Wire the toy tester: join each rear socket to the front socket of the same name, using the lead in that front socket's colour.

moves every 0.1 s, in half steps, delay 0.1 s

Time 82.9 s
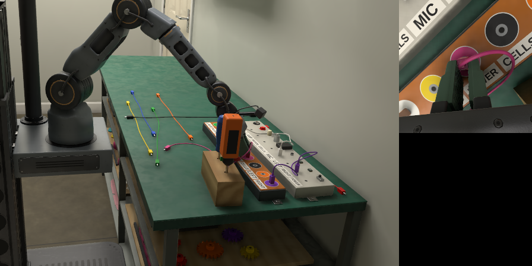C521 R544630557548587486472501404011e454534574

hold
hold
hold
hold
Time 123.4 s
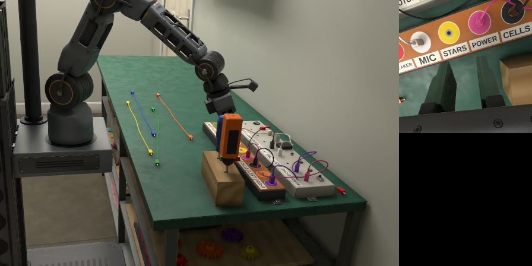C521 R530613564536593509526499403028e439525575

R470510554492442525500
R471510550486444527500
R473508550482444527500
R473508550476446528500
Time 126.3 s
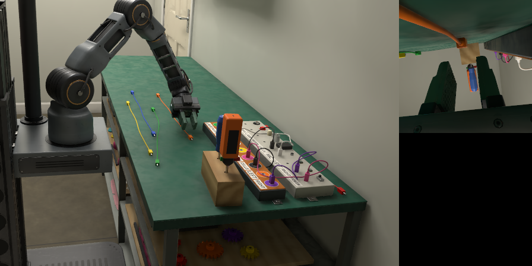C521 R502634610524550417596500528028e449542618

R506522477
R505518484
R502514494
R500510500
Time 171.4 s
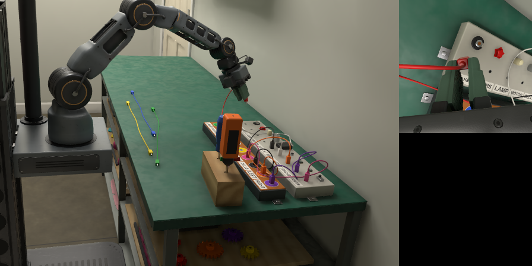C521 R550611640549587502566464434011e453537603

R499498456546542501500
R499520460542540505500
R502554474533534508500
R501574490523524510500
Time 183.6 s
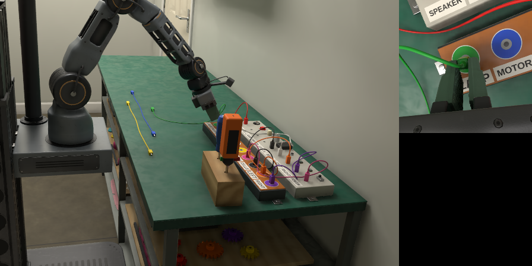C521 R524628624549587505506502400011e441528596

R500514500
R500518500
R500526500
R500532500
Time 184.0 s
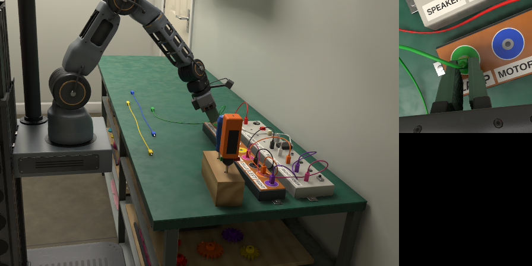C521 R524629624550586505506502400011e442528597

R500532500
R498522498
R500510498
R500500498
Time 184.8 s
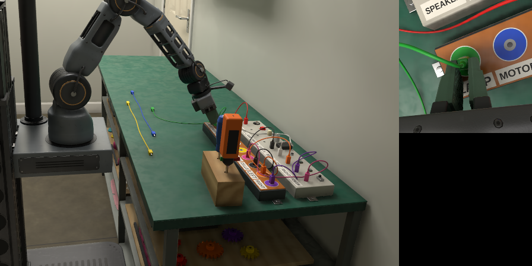C521 R525630624549587505507502400011e443529597

hold
hold
hold
hold
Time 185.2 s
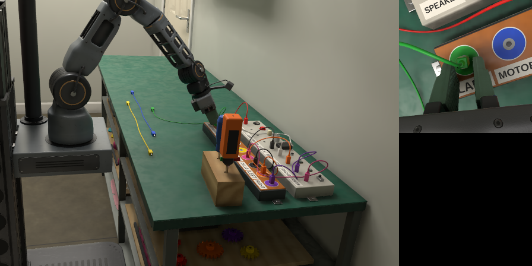C521 R524630623550587505507502400028e442529597

hold
R500496500
R494480500
R486458499500502500500
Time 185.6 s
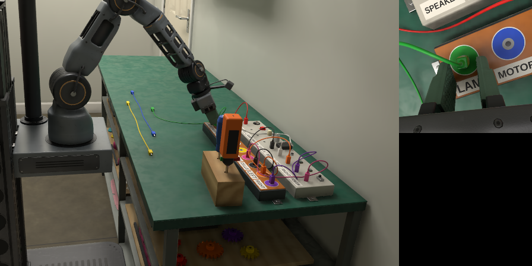C521 R524628624550587505507502400028e441528596

R472430498499508508500
R462414503499516518500
R451428517500526530500
R446454532503534540500
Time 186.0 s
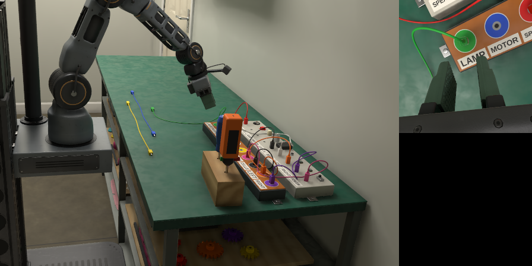C521 R516612625539592499494502400028e431523593

R449484540505538546500
R449502542509540547500
R451512544513540547500
R453514541515540547500
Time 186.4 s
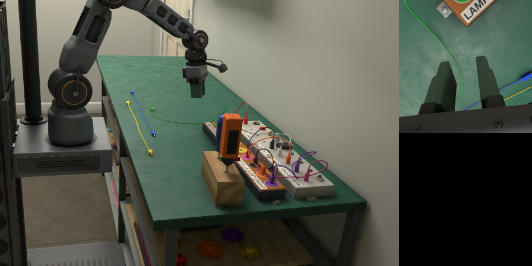C521 R505611634506600500466502406028e434525597

R453516541519542545500
R453516541523542542500
R453514541527542540500
R451516542529542540500
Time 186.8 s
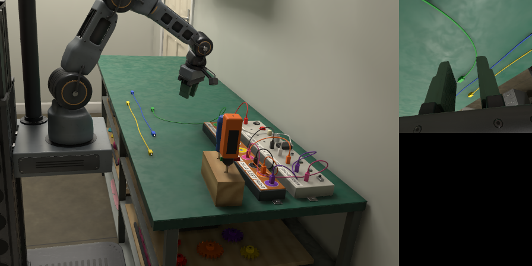C521 R494614643477595520439501421028e439527598

R449516542533542538500
R451516540536542534500
R451516540538542531500
R449518542540540527500
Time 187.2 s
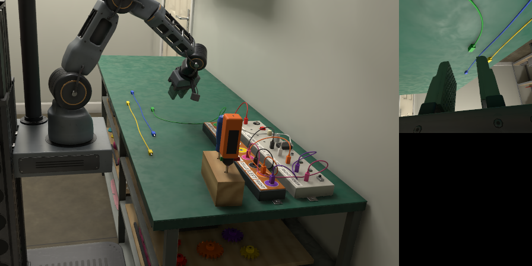C521 R483617652465578552417500444028e440527597

R443520546542540523500
R441524548540538521500
R445534550531530514500
R451544550521522509500
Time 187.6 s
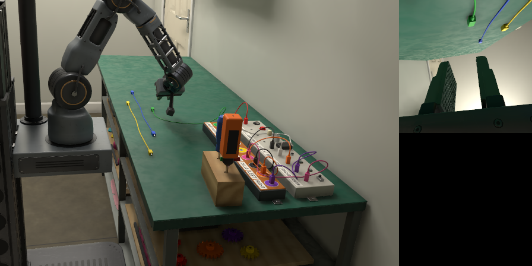C521 R471623663473555579406500467028e440528599

R467542538510512505500
R482534523
R493520511
hold
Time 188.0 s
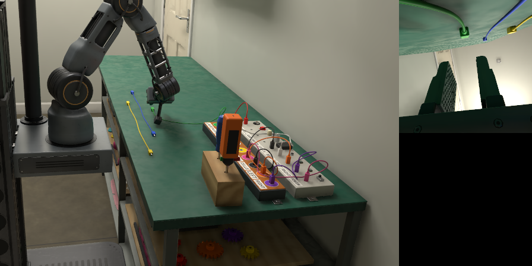C521 R467630669476550583404500472028e443531604

hold
hold
R497508508500506500500
R491518517500510498500
R489524521500512498500
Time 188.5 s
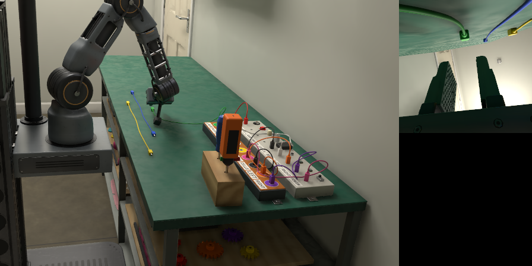C521 R466631670478550584403500475028e443532606

R492524523500510500500
R493522521
R495520518
R499518510
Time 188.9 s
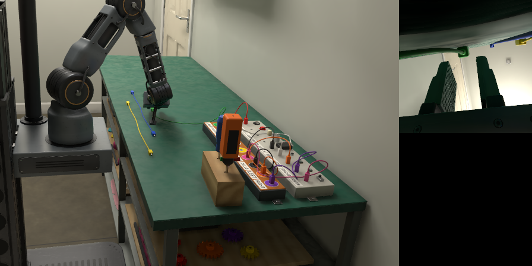C521 R464636675483550585402500480028e444535611

R500512504
R500506498
hold
hold
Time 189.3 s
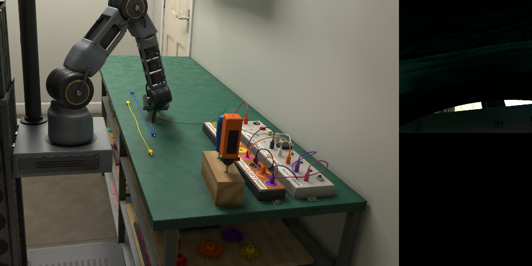C521 R464638676483550585402500480028e445536612

R500502498500500500472
hold
hold
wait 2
R500502500
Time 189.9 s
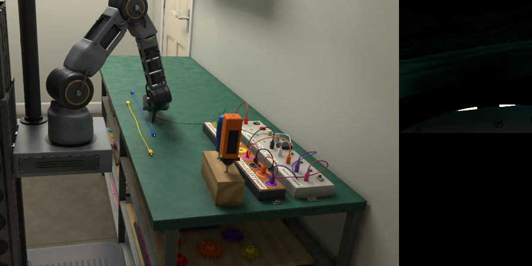C521 R464638675483550585402500480012e445536612

hold
hold
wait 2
R504482498
R511458491498500500500
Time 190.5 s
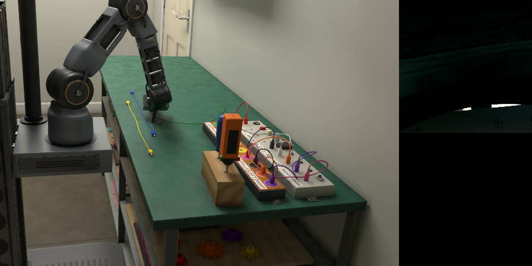C521 R465637675483550585402500480011e444535611

R532436476494496498500
R555426458490488497500
R576428445480478495500
R584440440471472492500
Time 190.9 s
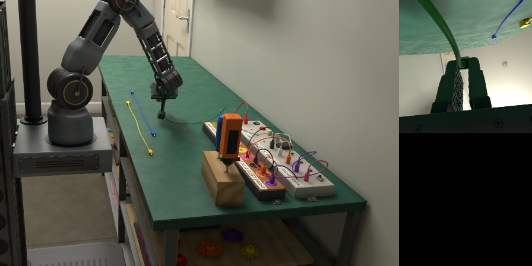C521 R475622667477558578404501471011e439528600

R588452438465466486500
R588460436459460481500
R586466438458456477500
R586470438460456473500
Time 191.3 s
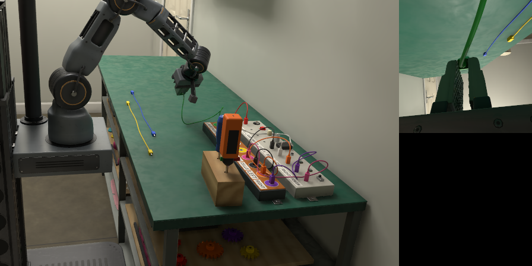C521 R492613655468577555414501449011e442529598

R588472436462456471500
R586474436464456468500
R586478436467456464500
R586480436469456462500
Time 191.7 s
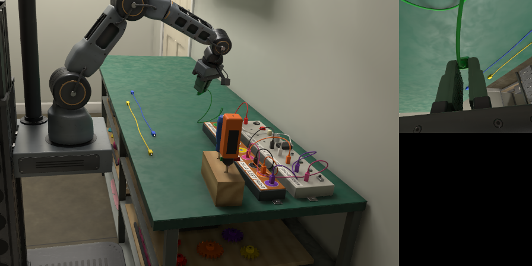C521 R513606639479596518438501421011e449533599

R584482436473454460500
R584486436477454458500
R586490434481456455500
R586492434485456453500
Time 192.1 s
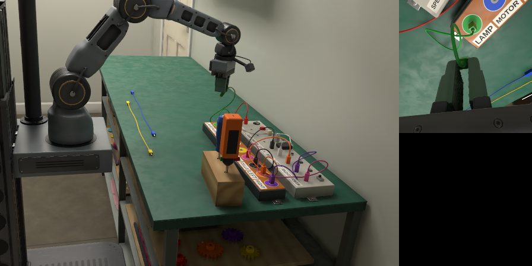C521 R531603624508600498467500406011e450533597

R587498432489456453500
R589508430493458454500
R585532432495464462500
R578558438498470468500
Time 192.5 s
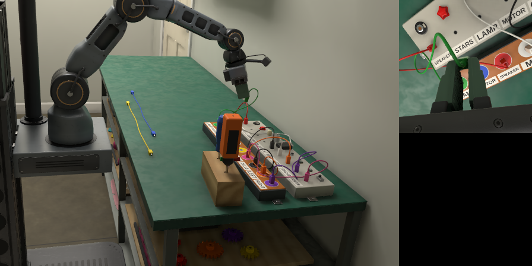C521 R550605609540592499496500400011e452533592

R551580460500480478500
R521590483501488488500
R506576496500494494500
R500552498
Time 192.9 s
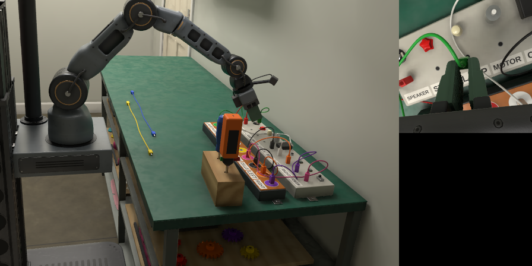C521 R557622604550587503507500400011e458539590

R498526500
hold
hold
hold
R504506500
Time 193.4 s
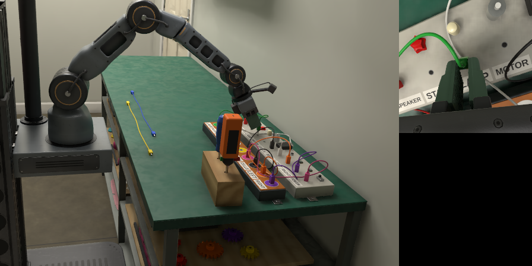C521 R557625604550587503507500400011e460540590

R508510497502500500500
R506512498
R500510500
R492506503
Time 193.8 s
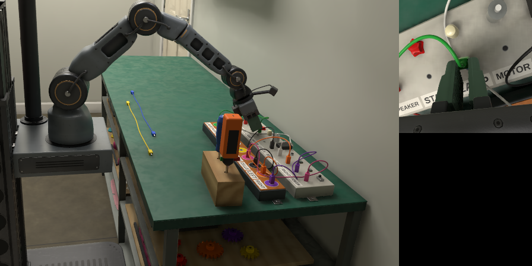C521 R558627604550587504507501400011e461541590

R484502505
R482500505
R482500505
hold
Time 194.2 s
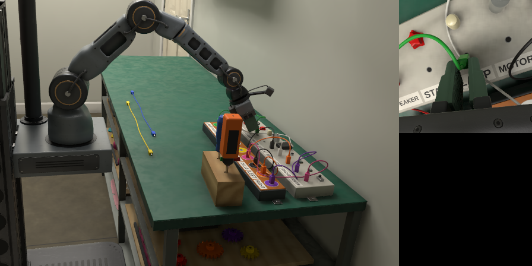C521 R555628605550587504507500400011e459539591

R500498500
R508496497
R514494495
R512496495
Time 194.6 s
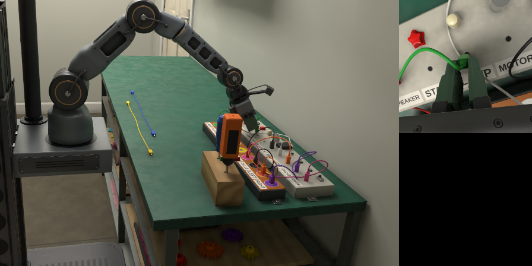C521 R556627604550587504507501400011e460540590

hold
R500500500
hold
R502498500
R509486491502500498500
R519478483
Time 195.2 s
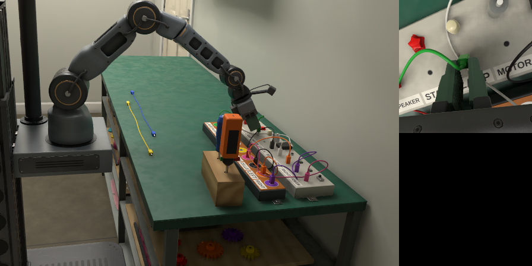C521 R557626604550587504507501400011e460540590

R519486481
R515502485
R509514491
R502518498
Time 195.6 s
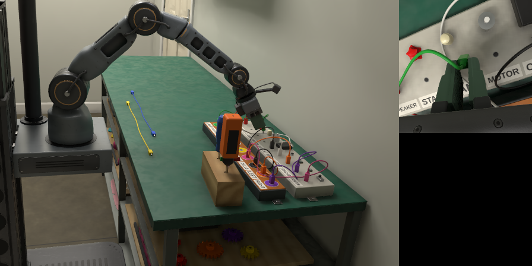C521 R561624600550586505507501400011e462541588

R496516502
R494510506
R489504513
R483502517
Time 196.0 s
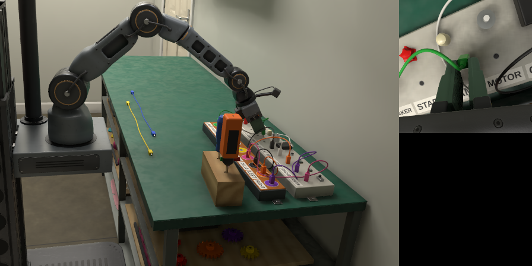C521 R560628601551586504507501400011e462542589

R483500517
R483500517
R483500517
R483500515
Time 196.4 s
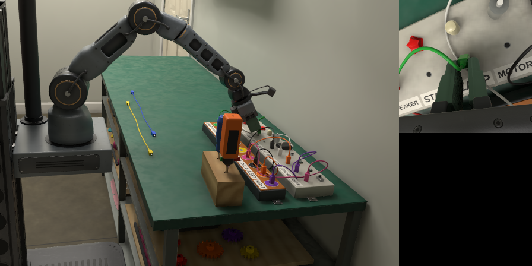C521 R556628605551586505507501400011e460540591

R485500515
R485500515
R493498509
R502498500
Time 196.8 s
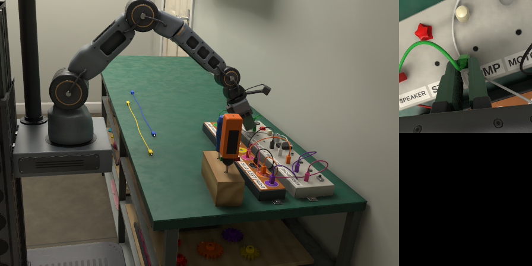C521 R553628608551586504507501400011e458538592

R509498491
R515496485
R517494483
R515496483
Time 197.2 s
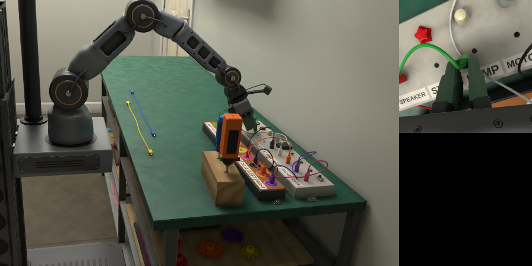C521 R555627606550586505507501400011e459539591

R509500489
hold
R500500500
hold
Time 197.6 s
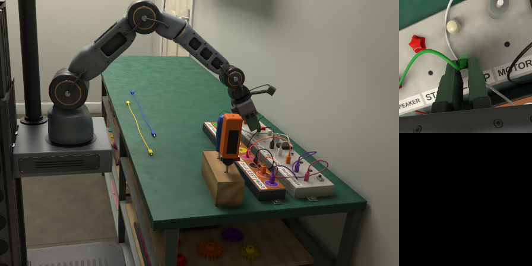C521 R557627604551586505507501400011e460540590

hold
R500504500502500500500
R500506500
R502510498
R502510498
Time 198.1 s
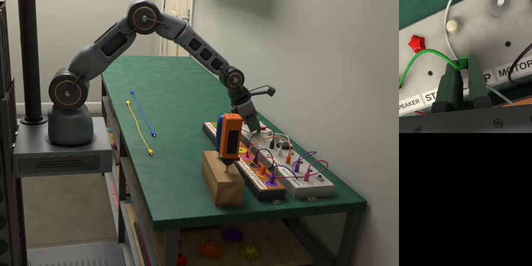C521 R557628604551586505507502400011e460540590

R500514500
R500522500
R500532500
R500540500
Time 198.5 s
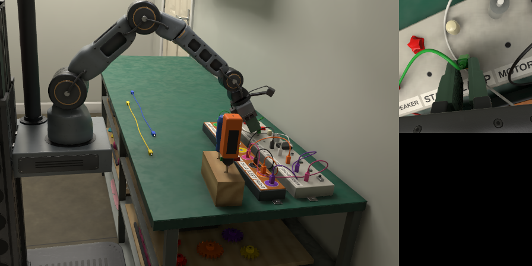C521 R557628604553585505507502400011e460540590

R498542500
R498534500
R498524500
R498512500
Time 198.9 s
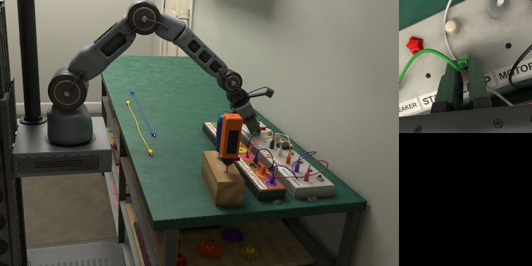C521 R557629604554584506507502400011e461541590

R498510500
hold
R498510500500500504500
hold
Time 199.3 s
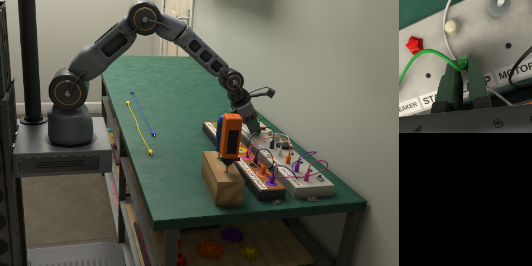C521 R557629604552585506507502400011e461541590

hold
R498504500
R498498500
R498494500
R500490502
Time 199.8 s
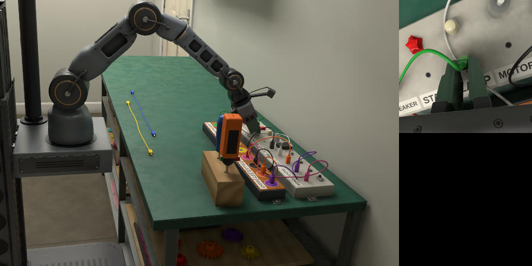C521 R557628604551586506507502400011e460540590

hold
hold
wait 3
R500502498
hold
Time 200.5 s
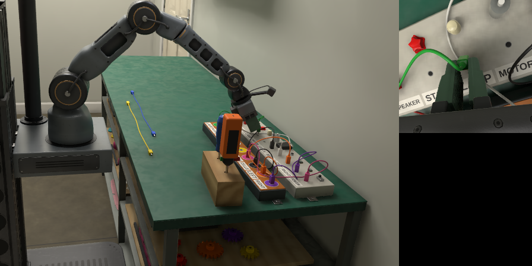C521 R557627604551586506507502400011e460540590

hold
hold
R500500500500506506500
R498498502501514512500
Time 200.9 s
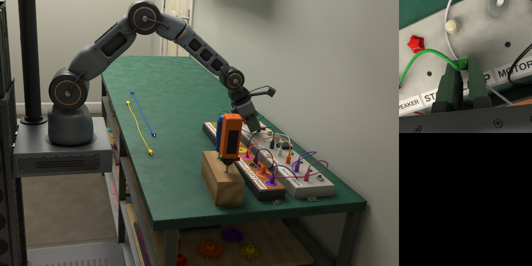C521 R557628604549587505505503400011e461541590

R500498502501524514500
R502498504501534512500
R502500504501540508500
R500500504498544502500
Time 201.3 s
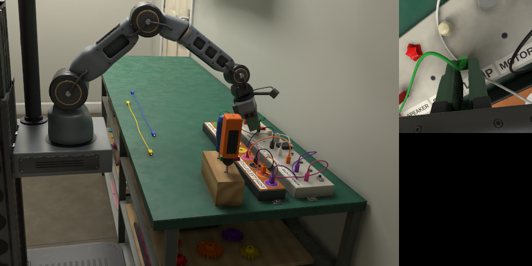C521 R557627604542591497485503401011e462542592

R500500504500546500500
R502502506500546500500
R502502504500546500500
R502502504500546500500
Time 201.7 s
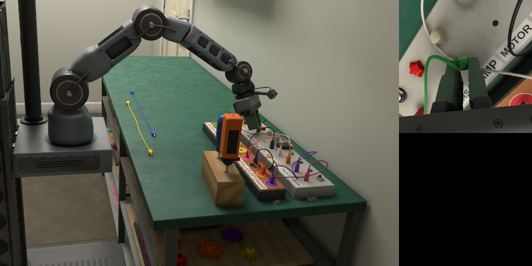C521 R557628605537591481449503414011e464546596

R502502504500544498500
R502502502500540500500
R500502502500528500500
R498502504500518500500
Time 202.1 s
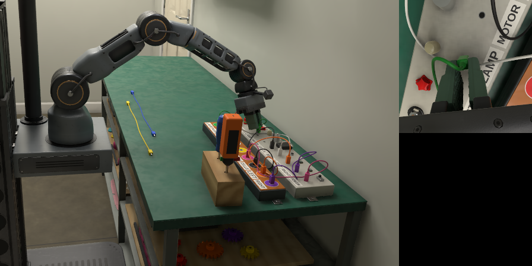C521 R558628606530591472427503432011e467550599

R495500508
R491500511
R487500515
R485500517
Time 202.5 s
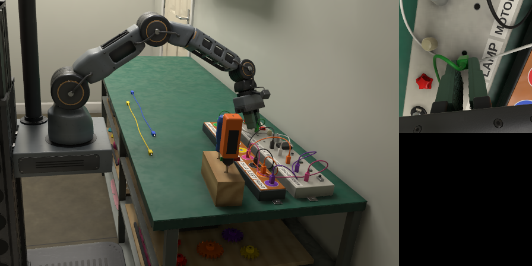C521 R556628608529591470424503435011e466550600

R485500517
R489500515
R494500506
R502500498
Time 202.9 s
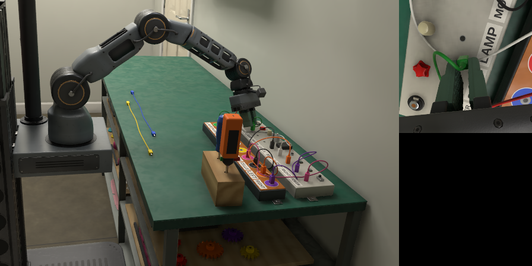C521 R554628611529591470425503434011e465549601

R509496487
R517494481
R519496479
R517498481
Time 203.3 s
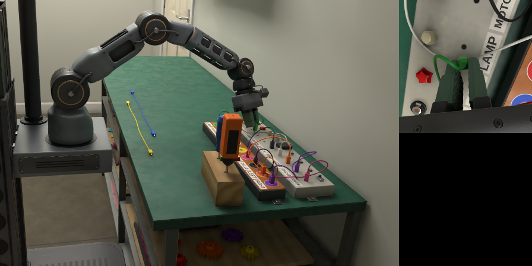C521 R557627608529591471424503435011e467550600

R511498487
hold
hold
hold
R498504500500500502500
